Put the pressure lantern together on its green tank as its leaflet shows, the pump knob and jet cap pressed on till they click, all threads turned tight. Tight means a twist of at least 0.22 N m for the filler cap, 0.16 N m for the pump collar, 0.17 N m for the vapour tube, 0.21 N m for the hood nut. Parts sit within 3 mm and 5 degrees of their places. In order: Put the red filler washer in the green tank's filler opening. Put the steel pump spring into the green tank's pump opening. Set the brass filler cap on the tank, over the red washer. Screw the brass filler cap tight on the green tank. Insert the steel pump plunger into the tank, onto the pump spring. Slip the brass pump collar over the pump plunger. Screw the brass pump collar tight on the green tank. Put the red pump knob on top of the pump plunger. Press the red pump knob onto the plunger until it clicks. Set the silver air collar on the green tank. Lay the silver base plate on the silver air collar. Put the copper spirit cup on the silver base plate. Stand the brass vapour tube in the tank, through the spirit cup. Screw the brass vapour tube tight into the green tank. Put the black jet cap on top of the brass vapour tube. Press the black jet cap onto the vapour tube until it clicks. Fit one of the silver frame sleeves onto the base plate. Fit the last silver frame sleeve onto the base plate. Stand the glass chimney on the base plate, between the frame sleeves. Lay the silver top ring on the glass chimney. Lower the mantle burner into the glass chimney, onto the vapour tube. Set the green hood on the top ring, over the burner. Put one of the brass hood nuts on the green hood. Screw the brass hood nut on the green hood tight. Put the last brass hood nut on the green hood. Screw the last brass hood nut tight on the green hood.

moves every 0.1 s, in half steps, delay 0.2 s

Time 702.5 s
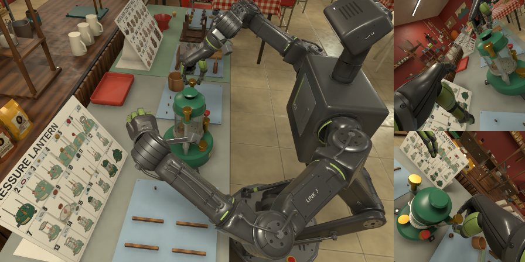C545 R500634445501600501400501491015t514526624i515567626m507545570r490542563l479540557e549601518 L471640381489592536529538412096t515524616i521382617m504382618r488381614l472386595e542633311

Rt486507500i514493500
Rt491508500i508492500
Rt500510500i500491499
Rt508512499i494488497
Rt510512498i493488496
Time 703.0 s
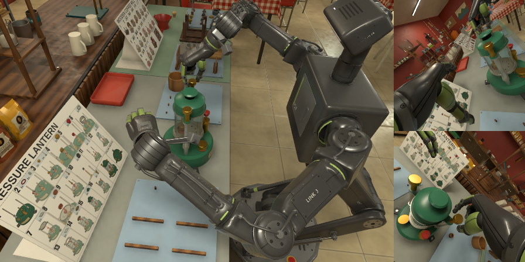C545 R500634445501600502400501491011t500528624i530564626m507545570r490542563l479540557e549601518 L471640381489593536529538412096t515524616i521382617m504382618r488381614l472386595e542633311

Rt511508499i495492497
Rt511507499i495492497
Rt512508499i495492497
Rt512509498i494492497
Rt512510497i494492496
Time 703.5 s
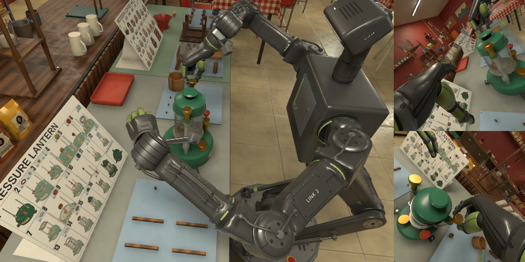C545 R500634445501600501400501491004t501533624i528558625m507545570r490542563l479540557e549601518 L471640381489593536529538412096t515524616i521382617m504382618r488381614l472386595e542633311

Rt512511496i493491496
Rt511512496i494490496
Rt509513496i495489496
hold
Rt500499500i498502500
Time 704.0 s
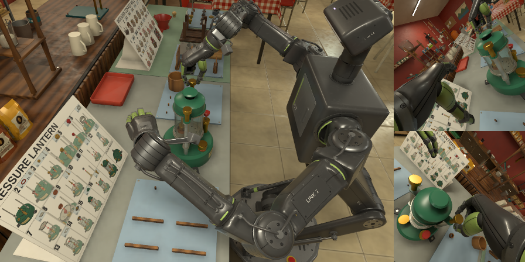C545 R500634445501600501400501491011t512528625i519564626m507545570r490542563l479540557e549601518 L471640381489592536529538412096t515524616i521382617m504382618r488381614l472386595e542633311

Rt499495499i500505500
Rt498495499
Rt493498500i505502500
Rt487502500i511498500
Rt485506500i515494500
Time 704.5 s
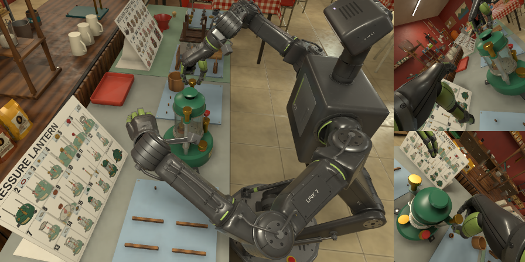C545 R500634445501600502400501491017t515524624i515568625m507545570r490542563l479540557e549601518 L471640381489592536529538412096t515524616i521382617m504382618r488381614l472386595e542633311

Rt489508500i511492500
Rt497509500i503492499
Rt505511500i496489498
Rt509513499i493488497
Rt511508499i494491497
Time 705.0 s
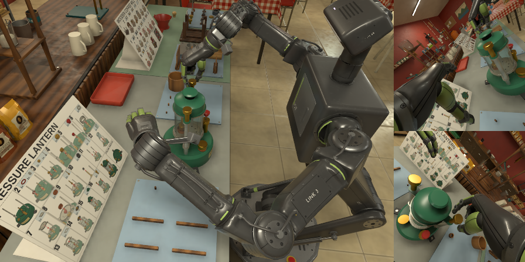C545 R500634445501600502400501491007t499531624i531561625m507545570r490542563l479540557e549601518 L471640381489592536529538412096t515524616i521382617m504382618r488381614l472386595e542633311

Ri495492497
Rt512507499i495492497
Rt512508498i494492496
Rt512509497i493492496
Rt512510497i493491496
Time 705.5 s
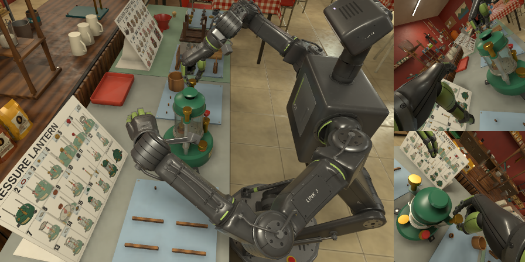C545 R500634445501600501400501491005t502532624i527559626m507545570r490542563l479540557e549601518 L471640381489593536529538412096t515524616i521382617m504382618r488381614l472386595e542633311

Rt511512496i494490496
Rt510513496
Rt508513496i497488496
Rt502500500i497501500
Rt500496500i498503500
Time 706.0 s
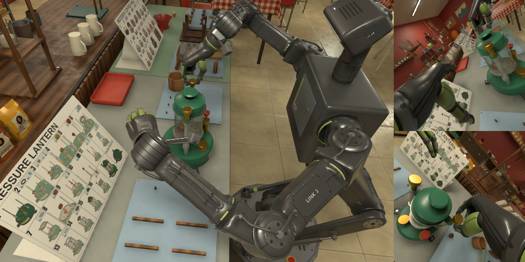C545 R500634445501600501400501491012t513528624i518565626m507545570r490542563l479540557e549601518 L471640381489592536529538412096t515524616i521382617m504382618r488381614l472386595e542633311

Rt500495500i500504500
Rt496497500i503503500
R502500502t490500500i509500500
Rt486505500i514495500
Rt486508500i513493500
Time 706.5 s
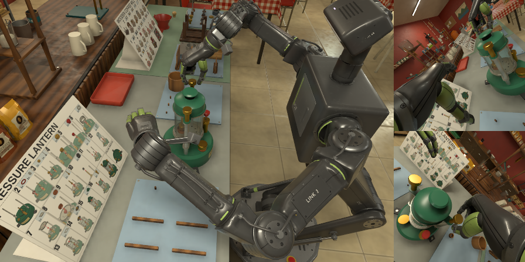C545 R500634445501600502400501491018t514524624i516569626m507545570r490542563l479540557e549601518 L471640381489592536529538412096t515524616i521382617m504382618r488381614l472386595e542633311

Rt493509499i506492499
Rt502510499i498490498
Rt509512499i494488497
Rt510512499i494489497
Rt511508500i495492498
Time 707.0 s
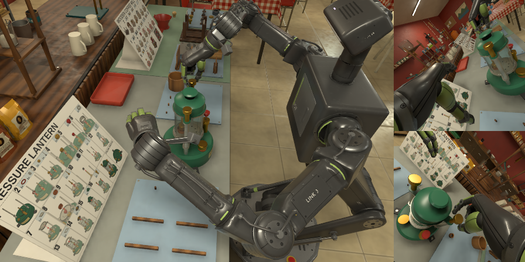C545 R500634445501600502400501491006t498532624i531561625m507545570r490542563l479540557e549601518 L471640381489593536529538412096t515524616i521382617m504382618r488381614l472386595e542633311

Rt512507499i495492497
Ri494492497
Rt513508497i494492496
Rt513509497i494491496
Rt513511496i494491496
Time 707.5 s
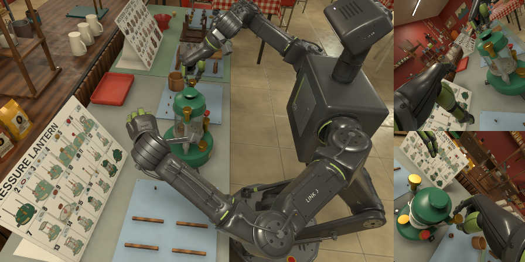C545 R500634445501600501400501491006t503532625i526560626m507545570r490542563l479540557e549601518 L471640381489593536529538412096t515524616i521382617m504382618r488381614l472386595e542633311

Rt512512496i495490496
Ri496489496
Rt508513497
Rt503498500i498502500
Rt501495500i498505500
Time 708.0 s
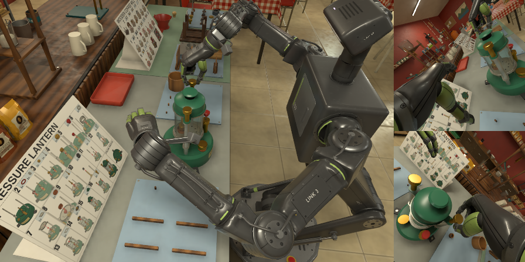C545 R500634445501600501400501491012t513528624i517565626m507545570r490542563l479540557e549602518 L471640381489593536529538412096t515524616i521382617m504382618r488381614l472386595e542633311

Rt499496500i501504500
Rt493498500i507501500
Rt487503500i513497500
Rt485507500i514493500
Rt490508500i509492500
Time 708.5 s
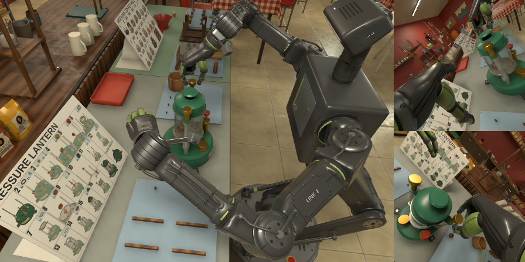C545 R500634445501600501400501491018t513524624i518569626m507545570r490542563l479540557e549601518 L471640381489592536529538412096t515524616i521382617m504382618r488381614l472386595e542633311

Rt498509500i501491499
Rt507511499i495489498
Rt510512498i493488496
Rt510507499i495492497
Rt510506499i495493497
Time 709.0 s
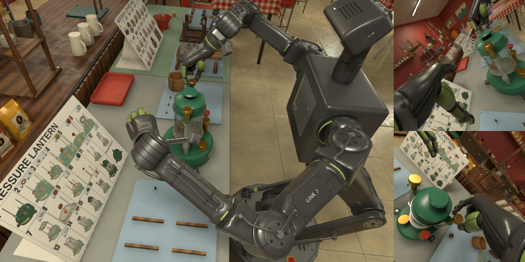C545 R500634445501600502400501491003t499533624i530559625m507545570r490542563l479540557e549601518 L471640381489593536529538412096t515524616i521382617m504382618r488381614l472386595e542633311

Rt511506499i495493497
Rt511507498i494493497
Rt512508498i494492497
Rt512509497i493491496
Rt512511496i494490496
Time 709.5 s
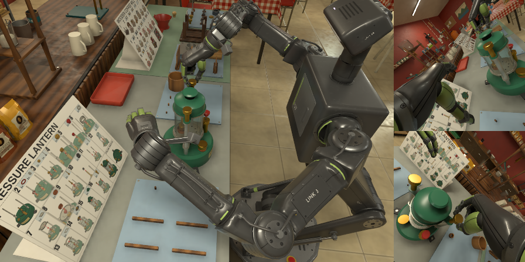C545 R500634445501600501400501491006t504532624i526560626m507545570r490542563l479540557e549601518 L471640381489593536529538412096t515524616i521382617m504382618r488381614l472386595e542633311

Rt511512496i495489496
hold
Rt503499500i498501500
Rt501496500i499504500
Rt500496500i500504500
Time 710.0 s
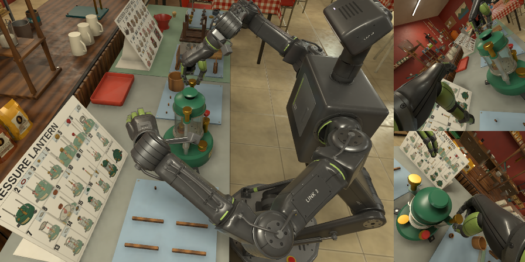C545 R500634446501600501400501491012t514528624i515565626m507545570r490542563l479540557e549602518 L471640381489593536529538412096t515524616i521382617m504382618r488381614l472386595e542633311

Rt496497500i505502500
Rt489501500i511499500
Rt485505500i514495500
Rt487508500i512493500
Rt495509499i505492499
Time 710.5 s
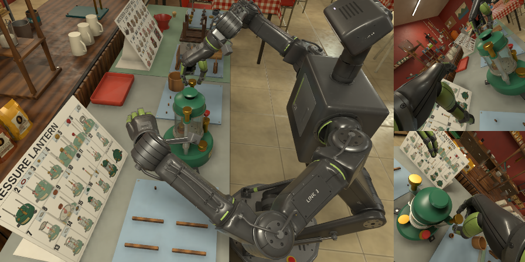C545 R500634445501600501400501491018t510524624i521569626m507545570r490542563l479540557e549601518 L471640381489592536529538412096t515524616i521382617m504382618r488381614l472386595e542633311

Rt504511499i497490498
Rt509512499i493488497
Rt511508500
hold
Rt511506499i495493497
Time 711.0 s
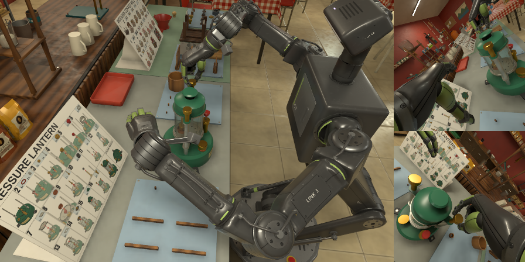C545 R500634445501600502400501491001t500535624i529558625m507545570r490542563l479540557e549601518 L471640381489593536529538412096t515524616i521382617m504382618r488381614l472386595e542633311

Rt511507498i494493496
Rt512507497i494492496
Rt512509497i494492496
Rt512510497i494491497
Rt511511497i494490497
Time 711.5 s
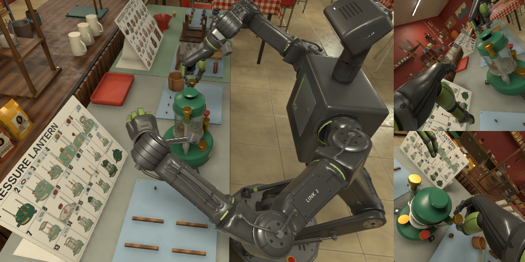C545 R500634445501600502400501491006t504532624i525561625m507545570r490542563l479540557e549601518 L471640381489593536529538412096t515524616i521382617m504382618r488381614l472386595e542633311

Rt510512497
Rt504500500i496501500
Rt502497500i498503500
Rt501495500i499504500
Rt498496499i502503499
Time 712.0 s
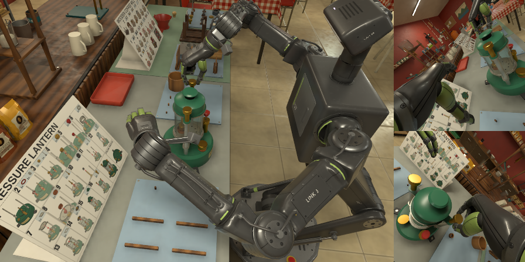C545 R500634446501600501400501491012t514528625i516565626m507545570r490542563l479540557e549601518 L471640381489593536529538412096t515524616i521382617m504382618r488381614l472386595e542633311

Rt492499500i508500500
Rt486504500i513496500
Rt486508500i514493500
Rt492509500i509493500
Rt501510500i501491499
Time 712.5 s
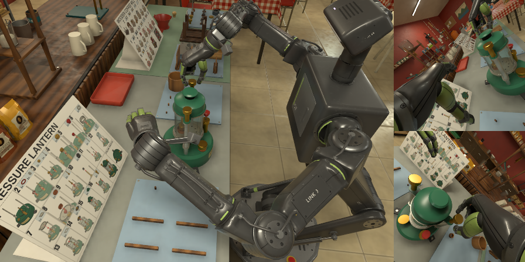C545 R500634445501600502400501491017t506524624i523568626m507545570r490542563l479540557e549601518 L471640381489593536529538412096t515524616i521382617m504382618r488381614l472386595e542633311

Rt508512499i494488497
Rt510512498i493487496
Rt511508499i495492497
Ri495493497
Rt512508498i494493497
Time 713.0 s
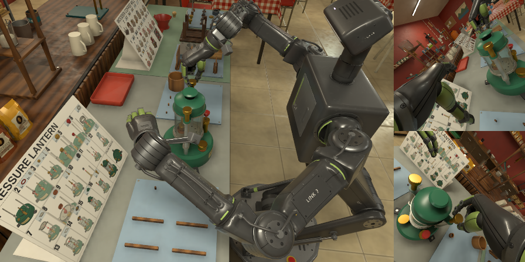C545 R500634445501600502400501491003t500534625i529558625m507545570r490542563l479540557e549601518 L471639381489593536529538412096t515524616i521382617m504382618r488381614l472386595e542633311

Rt512509498i494493497
Rt512510497i493492497
Rt511511496i493492496
Rt511512496i494490496
Rt509513496i496489496
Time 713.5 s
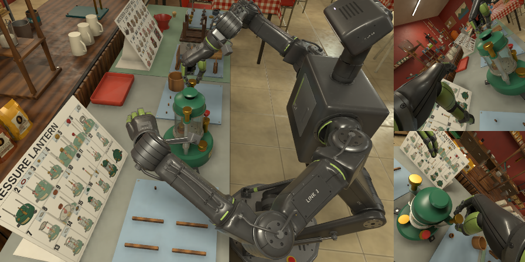C545 R500634445501600501400501491009t507529625i524561626m507545570r490542563l479540557e549601518 L471640381489592536529538412096t515524616i521382617m504382618r488381614l472386595e542633311

R502498504
Rt500499499i497502500
Rt499495499i499505500
Rt498495500i500505500
Rt493498500i505502500
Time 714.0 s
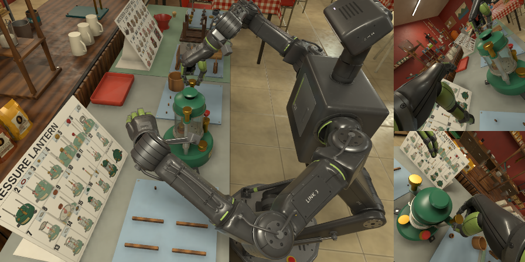C545 R500634445501600501400501491012t516528624i516565626m507545570r490542563l479540557e549602518 L471640381489592536529538412096t515524616i521382617m504382618r488381614l472386595e542633311

Rt487502500i511498500
Rt485507500i514494500
Rt489508500i511493500
Rt497509500i503492499
Rt505511499i496489498
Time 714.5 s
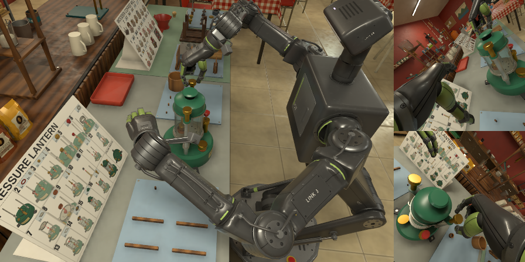C545 R500634446501600502400501491015t503526624i527566626m507545570r490542563l479540557e549602518 L471640381489593536529538412096t515524616i521382617m504382618r488381614l472386595e542633311

Rt509512499i493487497
Rt511508500i495491498
Rt511508499i495492497
Rt512508499i495492497
Rt512508498i494492496
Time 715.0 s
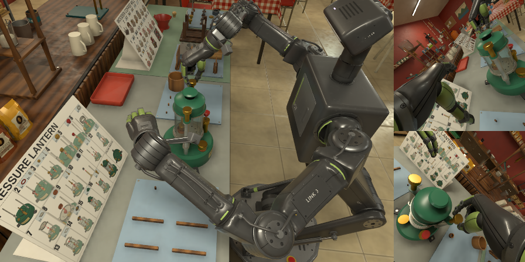C545 R500634445501600501400501491003t501533624i528558626m507545570r490542563l479540557e549601518 L471640381489593536529538412096t515524616i521382617m504382618r488381614l472386595e542633311

Rt512509497i493492496
Rt513510497i493491496
Rt512511496i494490496
Rt512512496i496489496
hold
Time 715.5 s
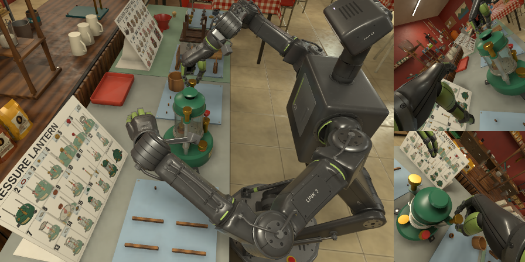C545 R500634445501600501400501491010t507529624i522563626m507545570r490542563l479540557e549602518 L471640381489593536529538412096t515524616i521382617m504382618r488381614l472386595e542633311

Rt503500500i497501500
Rt501497500i498503500
Rt500495500i499504500
Rt497497500i503503500
Rt491500500i510500500
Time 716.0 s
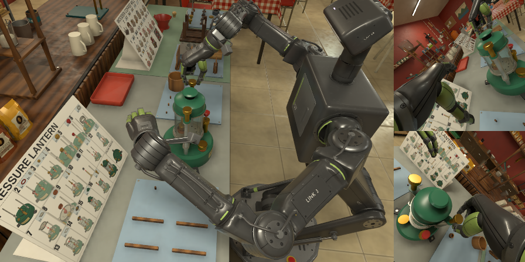C545 R500634445501600501400501491014t514527624i515566626m507545570r490542563l479540557e549602518 L471640381489593536529538412096t515524616i521382617m504382618r488381614l472386595e542633311

R502500502t486505500i514495500
Rt486508500i513492500
Rt493508500i506492499
Rt502510499i498491498
Rt509512499i494488497
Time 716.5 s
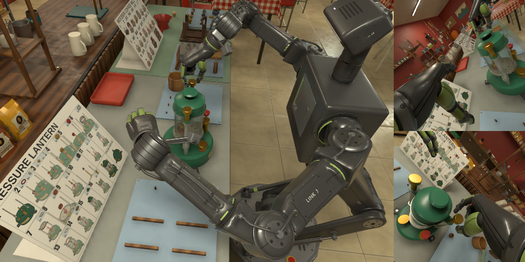C545 R500634445501600502400501491014t503526624i528566626m507545570r490542563l479540557e549602518 L471640381489593536529538412096t515524616i521382617m504382618r488381614l472386595e542633311

Rt510512499i494489497
Rt511507500i495492498
Rt511507499
Rt511507498i494493496
Rt512508497i494492496
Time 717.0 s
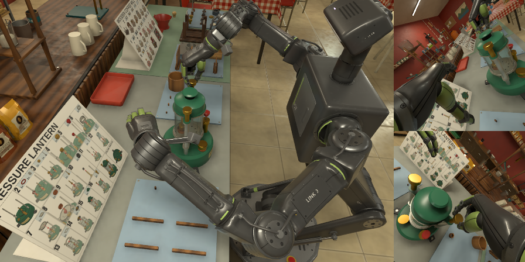C545 R500634446501600501400501491002t501535624i528558625m507545570r490542563l479540557e549602518 L471640381489593536529538412096t515524616i521382617m504382618r488381614l472386595e542633311

Rt512509497i493492496
Rt512510497i493491497
Rt512512496
Rt510513496i496489496
Rt508513496
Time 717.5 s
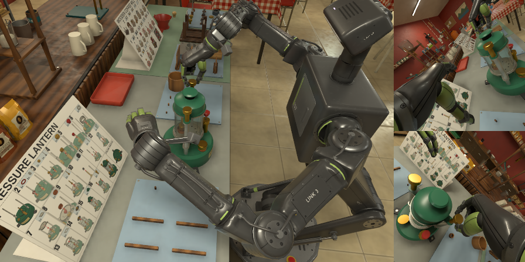C545 R500634445501600501400501491010t507529624i522563626m507545570r490542563l479540557e549602518 L471640381489593536529538412096t515524616i521382617m504382618r488381614l472386595e542633311

Rt502498500i498502500
Rt501495500i500505500
Rt499496500i502504500
Rt493498500i507501500
Rt487503500i512497500
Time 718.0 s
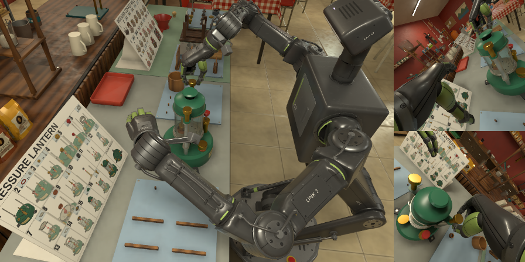C545 R500634445501600501400501491015t515526624i515567626m507545570r490542563l479540557e549602518 L471640381489593536529538412096t515524616i521382617m504382618r488381614l472386595e542633311

Rt485507500i514493500
Rt490508500i509492500
Rt499509500i502491499
Rt507511499i495489497
Rt510512498i493488496
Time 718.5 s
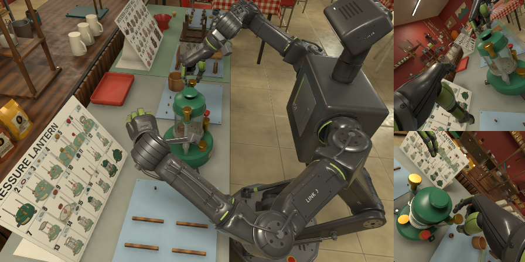C545 R500634445501600502400501491010t499529624i531563626m507545570r490542563l479540557e549602518 L471640381489593536529538412096t515524616i521382617m504382618r488381614l472386595e542633311

Rt511508499i495492497
Ri495493497
Rt511506499i494493497
Rt512507498
Rt512508497i494492496
